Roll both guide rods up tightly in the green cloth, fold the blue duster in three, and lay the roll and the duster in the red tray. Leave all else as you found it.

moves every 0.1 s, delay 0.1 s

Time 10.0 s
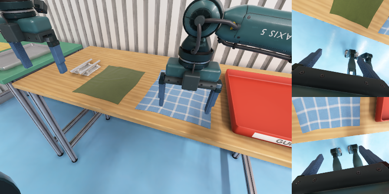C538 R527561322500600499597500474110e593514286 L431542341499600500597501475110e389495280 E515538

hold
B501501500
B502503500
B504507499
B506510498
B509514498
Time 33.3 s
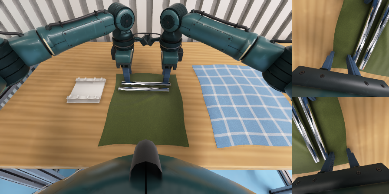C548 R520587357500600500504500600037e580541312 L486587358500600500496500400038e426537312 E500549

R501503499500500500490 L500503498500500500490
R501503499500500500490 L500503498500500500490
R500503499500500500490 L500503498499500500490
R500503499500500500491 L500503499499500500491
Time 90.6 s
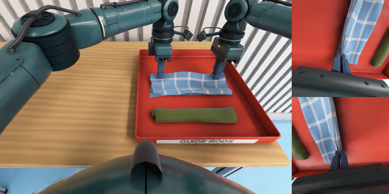C548 R566583352500599483500517599004e608527298 L516582352500598483500483402003e458527313 E500549

hold
hold
R501500501499500500526 L500499501500500500527
R501499502500500500500 L500498502
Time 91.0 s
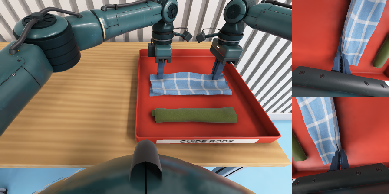C548 R566583352500599483500517599004e608528298 L516583352500599483500483401003e458527313 E500549

R500495502503500500500 L500494503503500500500
R499491503506500500500 L500491504506500500500
R500490508507500500500 L500491507507500500500
R500495513508500500500 L500495512508500500500
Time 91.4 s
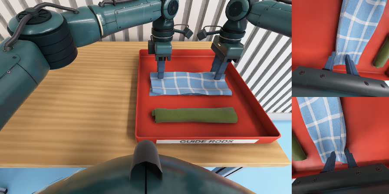C548 R566581353500599489500511599030e608527297 L516580354500599488500488401030e457526314 E500549

R500504514508500500500 L500505514508500500500e499496500
R500512512508500500500 L500513513508500500500
R500514508 L500513509505500500500
R500509504 L500509504
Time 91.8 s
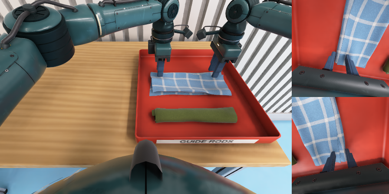C548 R566583359500600500500500600030e609527297 L516583359500600500500500400030e456524313 E500549

R500500501 L500500501
R500491499 L500491499
R500477495e503486496 L500476495
R500465490e504482495 L500465490
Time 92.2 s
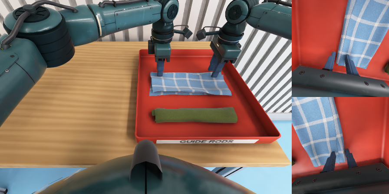C548 R566582359500600500499500600030e609528297 L516581359500600500500500400030e456524313 E500549

R500456484 L500457484
R500454478 L500453479
R500455477 L500454476e491473495
R500459477 L500458477e492475494
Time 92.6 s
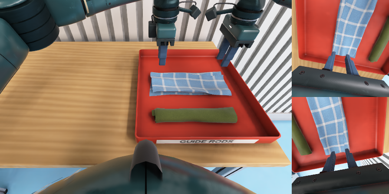C548 R566564352500600500500500600030e612520293 L516563352500600500500500400030e453515313 E500549

R500469481 L501469481e495482495
R500480487 L500480487
R500491493 L500491493
hold
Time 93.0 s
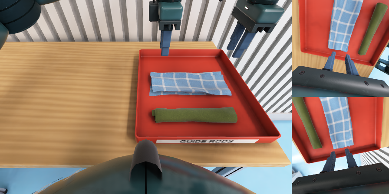C548 R566552345500600500500500600030e614515289 L516551345500600500500500400030e450507310 E500549

R500500500500500500500
hold
hold
hold
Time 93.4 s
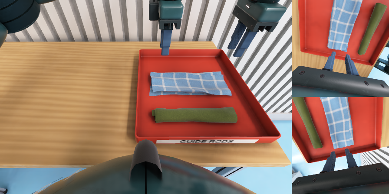C548 R566551344500600500500500600030e615515289 L516551345500600500500500400030e450507310 E500549

hold
hold
hold
hold
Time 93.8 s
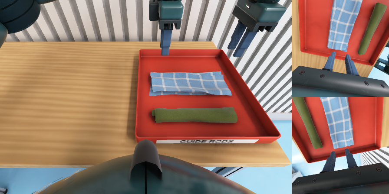C548 R566551344500600500500500600030e615515289 L516551345500600500500500400030e450507310 E500549

done
